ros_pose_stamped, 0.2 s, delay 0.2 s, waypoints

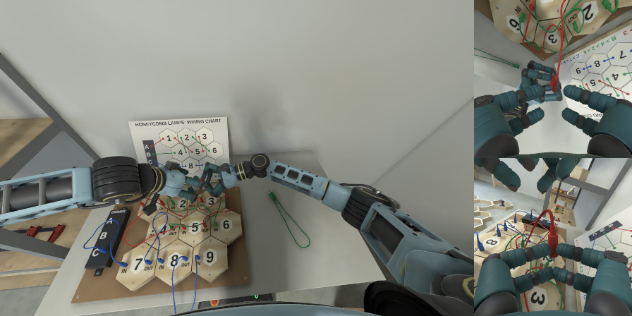R 452 94 187, -7 96 -27, 95 15 27, 5, tips 19 -10 108, 19 11 108, -19 5 107, -19 -5 107. L 416 110 260, 48 -38 -79, 62 79 0, 24, tips 19 20 109, 19 -20 109, -19 -20 109, -19 20 109. Base. Head -5 48. Camera 132 -6 671, 67 -6 -74, -9 -100 0
right_pose: {position: {x: 0.4521, y: 0.0942, z: 0.1874}, orientation: {x: -0.454, y: -0.655, z: -0.469, w: 0.382}}
right_gripper: {position: 0.0046}
right_thumb: {thumb_x: 0.0185, thumb_y: -0.0096, thumb_z: 0.1083}
right_index: {index_x: 0.0186, index_y: 0.0112, index_z: 0.1082}
right_middle: {middle_x: -0.0186, middle_y: 0.0052, middle_z: 0.1070}
right_ring: {ring_x: -0.0186, ring_y: -0.0052, ring_z: 0.1072}
left_pose: {position: {x: 0.4164, y: 0.1099, z: 0.2603}, orientation: {x: 0.310, y: 0.895, z: -0.104, w: 0.304}}
left_gripper: {position: 0.0235}
left_thumb: {thumb_x: 0.0186, thumb_y: 0.0201, thumb_z: 0.1094}
left_index: {index_x: 0.0186, index_y: -0.0196, index_z: 0.1094}
left_middle: {middle_x: -0.0186, middle_y: -0.0198, middle_z: 0.1090}
left_ring: {ring_x: -0.0186, ring_y: 0.0203, ring_z: 0.1092}
base: {forward: 0.0000, left: 0.0000, turn_left: 0.000}
head: {pan: -0.087, tilt: 0.837}

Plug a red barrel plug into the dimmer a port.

right_pose: {position: {x: 0.4517, y: 0.0939, z: 0.1877}, orientation: {x: -0.458, y: -0.653, z: -0.469, w: 0.381}}
right_gripper: {position: 0.0000}
right_thumb: {thumb_x: 0.0185, thumb_y: -0.0017, thumb_z: 0.1026}
right_index: {index_x: 0.0206, index_y: -0.0018, index_z: 0.0982}
right_middle: {middle_x: -0.0186, middle_y: -0.0042, middle_z: 0.0994}
right_ring: {ring_x: -0.0186, ring_y: 0.0041, ring_z: 0.0995}
left_pose: {position: {x: 0.4172, y: 0.1095, z: 0.2601}, orientation: {x: 0.310, y: 0.895, z: -0.104, w: 0.304}}
left_gripper: {position: 0.0230}
left_thumb: {thumb_x: 0.0186, thumb_y: 0.0202, thumb_z: 0.1094}
left_index: {index_x: 0.0186, index_y: -0.0205, index_z: 0.1097}
left_middle: {middle_x: -0.0186, middle_y: -0.0200, middle_z: 0.1093}
left_ring: {ring_x: -0.0186, ring_y: 0.0204, ring_z: 0.1092}
base: {forward: -0.0002, left: 0.0000, turn_left: 0.000}
